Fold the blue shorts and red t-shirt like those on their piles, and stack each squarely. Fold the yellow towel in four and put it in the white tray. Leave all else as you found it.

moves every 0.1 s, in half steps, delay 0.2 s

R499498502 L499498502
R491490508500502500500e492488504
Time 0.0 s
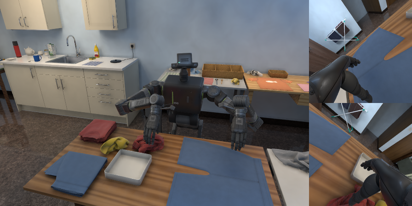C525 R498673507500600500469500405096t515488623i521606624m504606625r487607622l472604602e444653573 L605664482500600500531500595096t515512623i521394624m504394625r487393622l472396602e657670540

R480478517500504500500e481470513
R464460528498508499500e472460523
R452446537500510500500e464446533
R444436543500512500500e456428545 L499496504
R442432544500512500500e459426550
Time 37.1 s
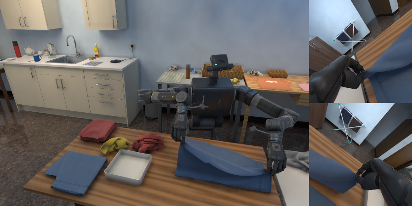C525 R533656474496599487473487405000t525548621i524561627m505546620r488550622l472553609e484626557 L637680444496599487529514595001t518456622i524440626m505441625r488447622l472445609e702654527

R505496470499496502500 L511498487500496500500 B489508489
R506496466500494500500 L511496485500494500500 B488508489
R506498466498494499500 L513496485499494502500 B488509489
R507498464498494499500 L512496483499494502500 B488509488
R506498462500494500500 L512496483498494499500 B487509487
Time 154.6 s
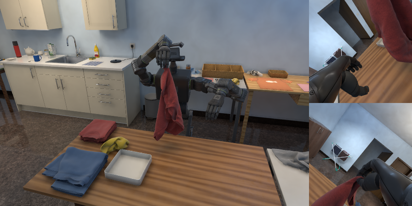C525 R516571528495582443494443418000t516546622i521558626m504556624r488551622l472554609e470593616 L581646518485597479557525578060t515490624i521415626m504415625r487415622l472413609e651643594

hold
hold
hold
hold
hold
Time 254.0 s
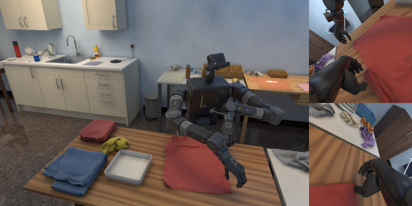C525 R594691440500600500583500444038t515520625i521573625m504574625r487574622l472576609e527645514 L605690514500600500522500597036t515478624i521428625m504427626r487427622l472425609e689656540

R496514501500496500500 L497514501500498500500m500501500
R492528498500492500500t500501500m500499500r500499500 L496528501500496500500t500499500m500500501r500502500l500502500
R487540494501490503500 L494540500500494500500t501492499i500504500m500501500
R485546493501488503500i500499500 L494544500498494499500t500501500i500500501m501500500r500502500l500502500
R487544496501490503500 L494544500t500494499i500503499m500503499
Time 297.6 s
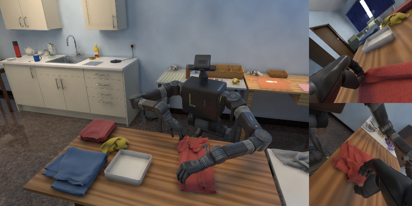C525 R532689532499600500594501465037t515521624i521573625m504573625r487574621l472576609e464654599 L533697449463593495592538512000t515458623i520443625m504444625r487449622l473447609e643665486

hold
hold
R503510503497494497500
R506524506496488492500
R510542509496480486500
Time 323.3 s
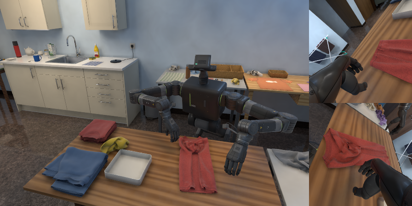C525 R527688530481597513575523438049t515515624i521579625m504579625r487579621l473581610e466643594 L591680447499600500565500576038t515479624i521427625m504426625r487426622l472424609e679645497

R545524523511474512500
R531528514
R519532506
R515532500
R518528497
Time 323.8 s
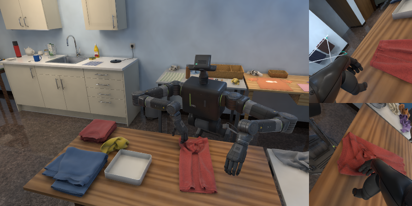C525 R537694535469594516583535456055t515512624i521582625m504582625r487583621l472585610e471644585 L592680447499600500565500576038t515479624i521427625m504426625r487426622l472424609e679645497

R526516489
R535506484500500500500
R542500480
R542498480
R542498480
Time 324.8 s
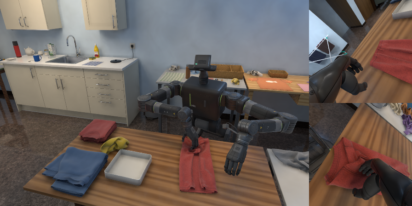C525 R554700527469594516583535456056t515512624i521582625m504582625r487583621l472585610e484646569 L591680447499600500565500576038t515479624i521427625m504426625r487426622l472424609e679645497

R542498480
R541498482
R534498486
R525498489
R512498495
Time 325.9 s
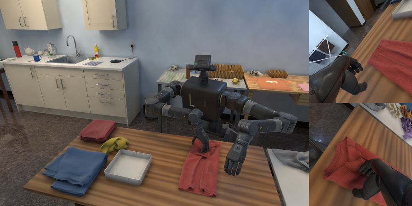C525 R567699520470594516583534456056t515512624i521582625m504582625r487583621l472585610e494646561 L591680447499600500565500576038t515479624i521427625m504426625r487426622l472424609e679645497

R494444492487522481500t500502500m500498500r500498500l500500499e471482520
R474450490488530486500t500503500i500498500r500495500l500495499
R452462485490534491500t500508499i499495500m500497500r500496500l500496500
R432476483492534493500t500501500i500499500m499500500r500499500l500498500
R422480482491534495500m500498500r500502500l500502500
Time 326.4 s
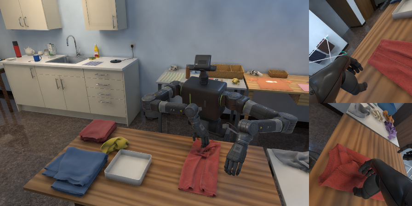C525 R565689517484598512576520439049t515516624i521579625m504580625r487577622l473580609e486643567 L591680447499600500565500576038t515479624i521427625m504426625r487426622l472424609e679645497

R416484482491534495500m500499500r500503500
R418484482491534495500m500498500l500501500
R418484482493534496500
R418484482493534496500t500501500m499500500l500499500
R416484482491536495500t501500500i500499500m500499500r500499500
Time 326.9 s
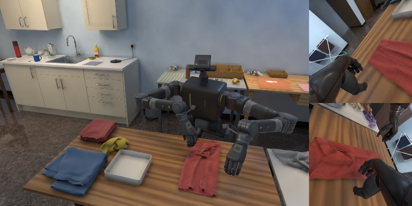C525 R546684512492599508555511418046t515517624i521578625m504578625r487578622l472580609e475643579 L591680447499600500565500576038t515479624i521427625m504426625r487426622l472424609e679645497

R416486482491536495500t500501500i499500500m500500501e472494543
R418486482491534495500i500499500m500499500
R419484483493532496500
R435486488493528496500i500499500
R452490491494522498500i500499500
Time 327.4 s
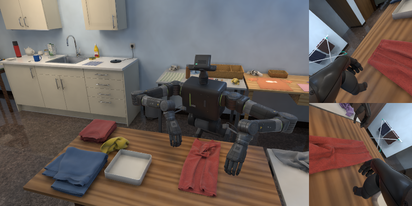C525 R525681507498600503528503404045t515517624i521578625m504577626r487577622l472579609e468642590 L591680447499600500565500576038t515479624i521427625m504426625r487426622l472424609e679644497

R474494496
hold
hold
hold
L503496522498506499500
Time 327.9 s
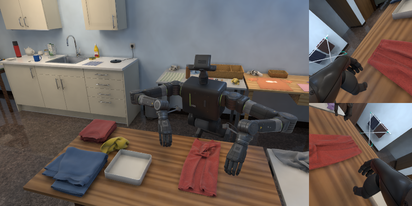C525 R517680505500600500516500401044t515517624i521577625m504577625r487577622l472579609e466642592 L591680447499600500565500576038t515479624i521427625m504426625r487426622l472424609e679644497

L508496547497514501500
L514496576497524503500
L517498593499530504500i500499500
L519498605499534504500i500501500m500501500
L519498607499536504500i500501500
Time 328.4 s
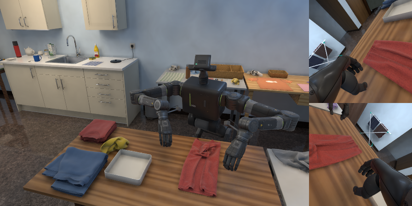C525 R517680505500600500516500401044t515517624i521577625m504577625r487577622l472579609e466642592 L594679460498600499576503565038t515479624i521427625m504426625r487426622l472424609e686643504

L519498607498536506500i500501500
L519498607498536506500i500499500r500501500l500501500
L519498607499536504500t500499500i500500501
L518496602499534504500e534490557
L513498584499528504500i500501500e527494548
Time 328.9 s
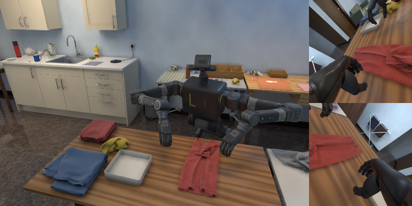C525 R517680505500600500516500401044t515517624i521577625m504577625r487577622l472579609e466642592 L599680486494600497592507539037t515479624i521427625m504427625r487427622l472425609e699637519

L509498564499522504500
L506500535
L501496515
hold
L499498502
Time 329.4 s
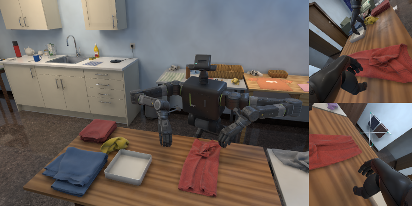C525 R517680505500600500516500401044t515517624i521577625m504577625r487577622l472579609e466642592 L601679499491600498596509525036t515479624i521428625m504427625r487427622l472425609e703636527

hold
B499500504
B496501516
B492503534
B488504550
B485504561
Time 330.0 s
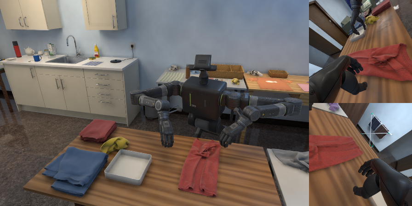C525 R523680502500600500521500402044t515517624i521577625m504577625r487577622l472579609e469642587 L607680501492600498595509529036t515479624i521428625m504427625r487427622l472425609e708636533

B484504567
B484504568
B485504561
B488503551
B492502535
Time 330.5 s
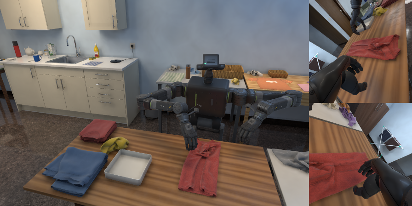C525 R556680495499600500543500410044t515517624i521577625m504577625r487577622l472579609e483642564 L638680513492600496586509551036t515479624i521428625m504427625r487427622l472425609e729636567

B496501517
hold
hold
hold
R499498502
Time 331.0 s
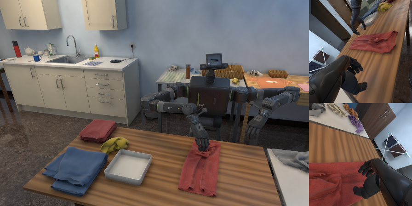C525 R564680494499600500549500413044t515517624i521577625m504577625r487577622l472579609e488642559 L646680517492600495582509556036t515479624i521428625m504427625r487427622l472425609e733636577

hold
hold
hold
L481500500499508502500
L462502501499516502500
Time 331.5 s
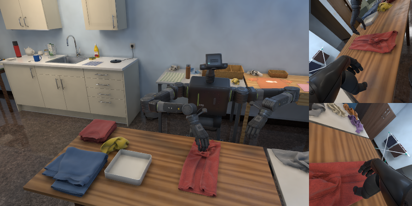C525 R564680494500600500549500413044t515517624i521577625m504577625r487577622l472579609e488642559 L646680517492600495582509556036t515479624i521428625m504427625r487427622l472425609e733636577

L439506500499526504500
L423508499499532504500
L413510497498536506500
L411510497498536506500
L413510497498536506500m500501500
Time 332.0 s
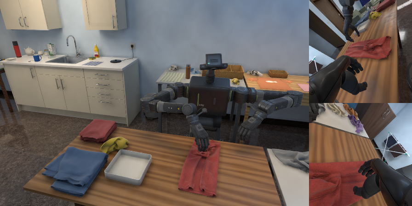C525 R564680494499600500549500413044t515517624i521577625m504577625r487577622l472579609e488642559 L631682516488599497592512536036t515479624i521428625m504427625r487427622l472425609e729640559

L412510499498536506500
L412510499498536508500
L413510497498536508500r500501500e435526414
L415508498498536506500t501495500i500503500m500501500e431522419
L415508498498536506500t501500500i499500500m500499500
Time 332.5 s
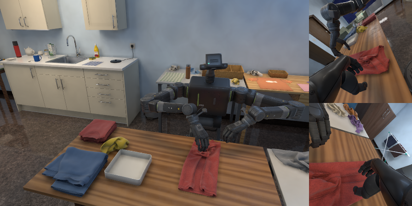C525 R564680494499600500549500413044t515517624i521577625m504577625r487577622l472579609e488642559 L609685516483598500598517506036t515479624i521428625m504428625r487427622l472425609e715648536

L429506499498530506500t500499500i500501500m500500501
L448506500499522504500t500502500i500499500
L472500502m500501500
hold
L499498502
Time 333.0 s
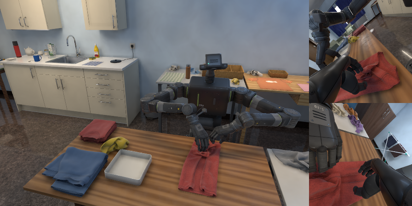C525 R564680494500600500549500413044t515517624i521577625m504577625r487577622l472579609e488642559 L593687515480598504597520483034t515478624i521429625m504428626r487428622l472425609e701653523

hold
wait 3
L502498501
hold
hold
hold
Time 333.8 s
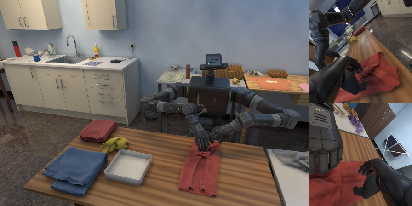C525 R564680494500600500549500413044t515517624i521577625m504577625r487577622l472579609e488642559 L593687515480598504597520484034t515478624i521428625m504429625r487428622l472425609e701653523

R480496498500504500500 L497502503499502497500t500499500l500501500
R455494490500508500500r500499500l500499500 L494504505t500495499i500503499m500501499r500502500l500503500
R426494483500514500500i500499500m500499500 L490506505498504493500t500498500i500502500m500502500
R406494479500518500500m501500500 L488508505499504491500t500496500i500502500m500501500r500503500l500503500
R395492475500522500500t500505500i500497500m500499500l500499500 L488508505497506491500t500491499i500504500m500502500
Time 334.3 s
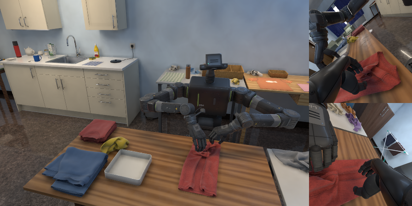C525 R557679492500600500544500410044t515517624i521576625m504576625r487577622l472579609e485643562 L593688515482598503597518482030t515475624i521430625m504430625r487430622l472428609e699653522

R395490475498522499500t500501500i500499500r500499500e469494538 L490508505497506491500t500498500i500503500m500503500r500502500l501503500
R395490475498520499500t500504500i500498500m500498500 L490508505497504491500t500498500m500502500r500502500
R395490475500520500500t500499500i500501500m500499500l500499500 L490510505499504489500t500502501r500502500
R397492476500520500500 L490510505499504491500t500499500r500502500l500502500
R397492476500522500500i500501500 L488508505497506491500t500493498i500504499m500502499r500503500l500502500
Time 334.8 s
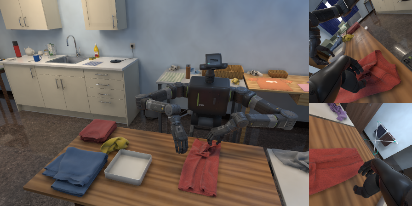C525 R531678485500600500528500404039t515520624i521574625m504575625r487576622l472578609e477642571 L590691516491600502597510478023t515471624i521433625m504433625r487433622l473431609e694653518

R395492475500522500500 L490508505497506491500t500501500i500501500m500501500r500502500l500502500
R398492476499520502500i500499500 L490508505497506491500t500496499i500502500r500502500l500502500
R416492480499516502500e496492507 L492508504499504491500t500503501i500500501
R442492486499512502500 L492506504t500499500
R469494492 L497502501499500497500t501492498i500505499m500503499
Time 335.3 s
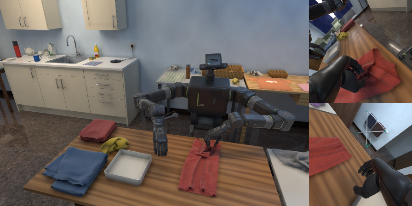C525 R505676479500600500511500401041t515519624i521574625m504575625r487576622l472577609e474642575 L588693517499600500596501473019t515468623i521435625m504434625r487436622l473434609e688652515

L501500503t500502501i500501500m500500501l500501500
Lt500495499i500504499m500501500r500504500l500504500
Lt499505502i500498501m500501501r500500499l499500500
Lm500502500r500499500l500499500
Lr500498500
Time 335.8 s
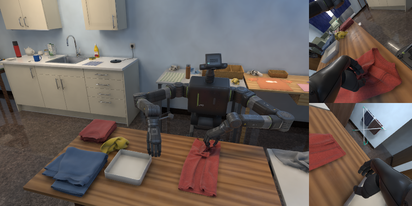C525 R501676478500600500508500400041t515519624i521574625m504575625r487576622l472577609e474641575 L587694517500600500596500473014t515466623i521439625m504435625r487438622l472436609e687652514

hold
R504496501
hold
hold
hold
L501504503
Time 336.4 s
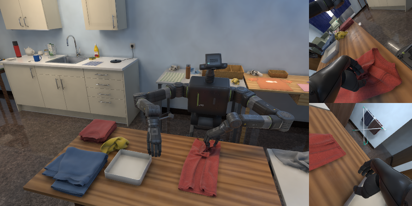C525 R502676478500600500508500400041t515519624i521574625m504575625r487576622l472577609e474641575 L587694517500600500596500473018t515469625i521437626m504436625r487436622l472434609e687652514

L499510502
R502498501 L500520500
L500524500
L502528501
L499526502
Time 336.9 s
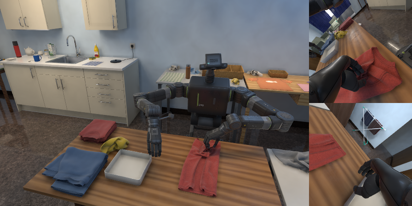C525 R502676478500600500508500400041t515519624i521574625m504575625r487576622l472577609e475641575 L587698516500600500596500473018t515469625i521437626m504436625r487436622l472434609e687654514

L500522500
L500516500
L502508501
hold
Li500500499
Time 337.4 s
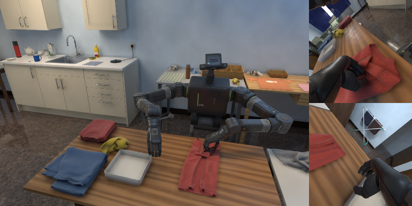C525 R502676478500600500508500400041t515519624i521574625m504575625r487576622l472577609e475641575 L587703516500600500596500473018t515469625i521437626m504437625r487436622l472434609e687657515

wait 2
Lt500496499r500504500l500504500
Lt501490497i500503499m500502499r500505500l500505500
Lt502484496i500507499m500504499
Lt502483494i500509498m500504498
Lt501486495i500507498m500504499
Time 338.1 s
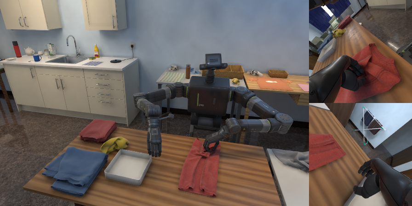C525 R502676478500600500508500400041t515519624i521574625m504575625r487576622l472577609e475641575 L587703516500600500596500473007t516461622i521439624m504438624r487441622l472439609e687657515

Lt501489496i500506498m500504499r500502500l500502500
hold
Li499508498r500502500l500502500
Lt501490495m500503499r500502500l500502500
Li499509497
Lt501489495r500502500
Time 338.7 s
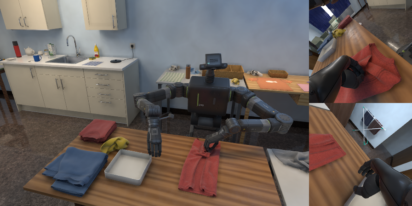C525 R502676478500600500508500400041t515519624i521574625m504575625r487576622l472577609e475641575 L587703516500600500596500473000t516454621i521441625m504443623r487444622l472442609e687657515

Ll500501500
hold
Li500509497
Lm500503500
hold
Li499509497m500503499
Li499510497r500501500l500501500
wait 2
L499492502t502488495m501503499
L497482503
L494470505e492482491
L492462506m500504499r500501500l500501500e490478491
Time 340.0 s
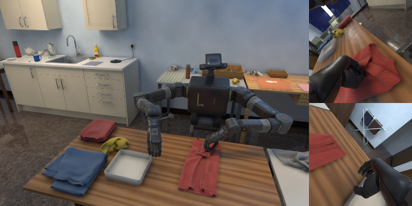C525 R502676478500600500508500400041t515519624i521574625m504575625r487576622l472577609e475641575 L587702516500600500596500473000t516454621i522443625m504444624r487446622l472444609e686656515

L490458505e488478490
L490458505i499510496
L492466504t502487495
L495474503
L499486504
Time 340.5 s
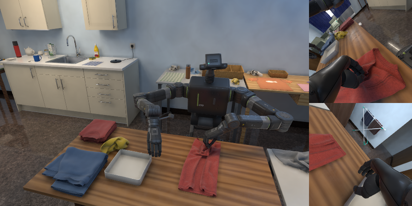C525 R502676478500600500508500400041t515519624i521574625m504575625r487576622l472577609e475641575 L585693517500600500596500473000t516454621i522442625m504444625r487447622l472445609e684651513

Li499511496m500504498r500501500
Ll500501500
L500498500t502487494
hold
hold
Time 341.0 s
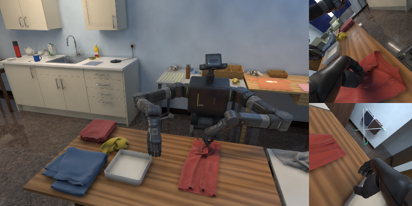C525 R502676478500600500508500400041t515519624i521574625m504575625r487576622l472577609e475641575 L584691518500600500596500473000t515454622i522443625m504444625r487448622l472446609e684651512

hold
L494490505
L485484508
L471474512
L464468514
L460464515
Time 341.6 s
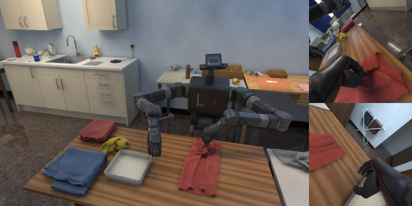C525 R502676478500600500508500400041t515519624i521574625m504575625r487576622l472577609e475641575 L581689519500600500596500473000t515454622i522443625m504444625r487448622l472446609e680650511

L460464515
L459464516
L462464515
L469470513
L478478510
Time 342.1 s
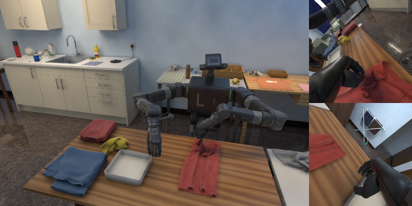C525 R502676478500600500508500400041t515519624i521574625m504575625r487576622l472577609e475641575 L571680522500600500596500473000t515454622i522443625m504444625r487448622l472446609e669645507

L490488505
L497494503
hold
hold
hold
hold
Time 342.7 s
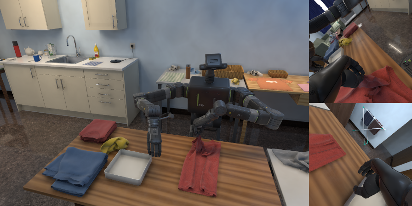C525 R502676478500600500508500400041t515519624i521574625m504575625r487576622l472577609e475641575 L567677523500600500596500473000t515454622i522443625m504444625r487448622l472446609e666644506

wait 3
L490494505499500497500e484488497
L474492509499500496500e464482495
L454488513498502493500e442476492
L442488517497500491500
L435484519497500489500
L435486519497500489500
L436494517497498491500
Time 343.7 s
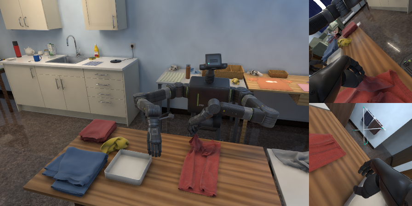C525 R502676478500600500508500400041t515519624i521574625m504575625r487576622l472577609e475641575 L558675526506600498596494473000t515454622i522443625m504444625r487448622l472446609e651638505

L436504517495498490500
L435510519495496488500
L440514519495496488500
L449512515497496491500
L465508512497498495500
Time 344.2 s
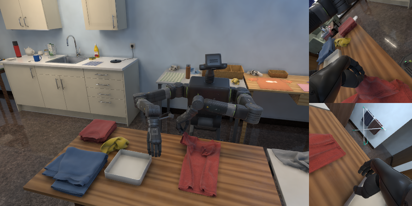C525 R502676478500600500508500400041t515519624i521574625m504575625r487576622l472577609e475641575 L541676530517599496595483475000t515454622i522443625m504444625r487448622l472446609e629634508

L483504507e476492509
Le491494503
hold
L502498501
hold
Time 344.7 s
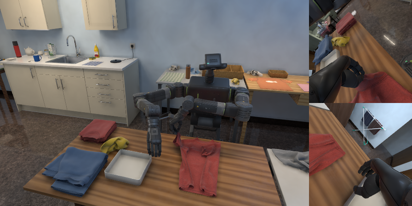C525 R502676478500600500508500400041t515519624i521574625m504575625r487576622l472577609e475641575 L535678532520598495595479476000t515454622i522443625m504444625r487448622l472446609e623633510

hold
hold
hold
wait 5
L515494499501500504500
L531488495501500509500
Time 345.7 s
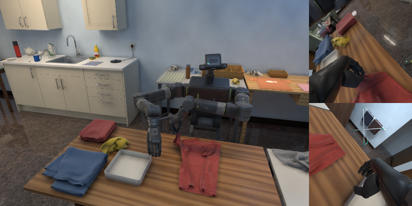C525 R502676478500600500508500400041t515519624i521574625m504575625r487576622l472577609e475641575 L535678532520598495595479476000t515454622i522443625m504444625r487448622l472446609e623633510

L550482489503500516500
L561478486505500523500
L566480485507498525500
L567484486507498523500
L566492485506498521500e598528495
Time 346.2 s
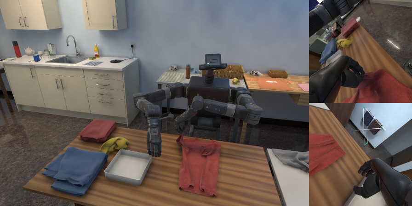C525 R502676478500600500508500400041t515519624i521574625m504575625r487576622l472577609e475641575 L545674529505600498597494476000t515454622i522443625m504444625r487448622l472446609e641637506

L568502484506498521500
L567508486505496523500
R501498503500502500500 L567516486506496521500
L563522486504496520500
L559528487504496520500
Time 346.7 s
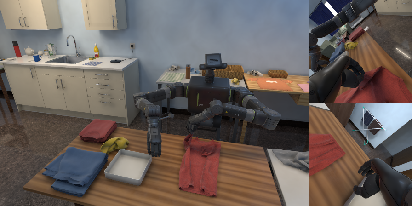C525 R502676478500600500508500400041t515519624i521574625m504575625r487576622l472577609e474641575 L561675525486599503597514479000t515454622i522444625m504444625r487448622l472446609e666646507

L556536488504496520500
R502498501 L554538488504496520500
L545534491503496518500
L533526494502498513500
hold
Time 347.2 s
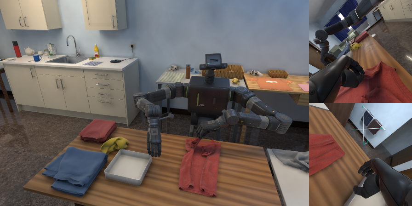C525 R502676478500600500507500400041t515519624i521574625m504575625r487576622l472577609e475641575 L574684521469595505594531483000t515454622i522444625m504444625r487448622l472446609e687658516

L506504500
hold
hold
hold
hold
hold
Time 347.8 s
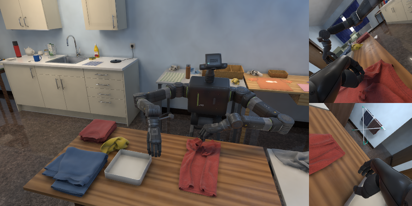C525 R502676478500600500507500400041t515519624i521574625m504575625r487576622l472577609e475641575 L576686521467594506593534484000t515454622i522444625m504444625r487448622l472446609e691659518

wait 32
L507504498501502503500
L513512493501504504500e516506509
L521522486501506509500
L527528481501508511500
L529534482503508511500
L528536484503508509500
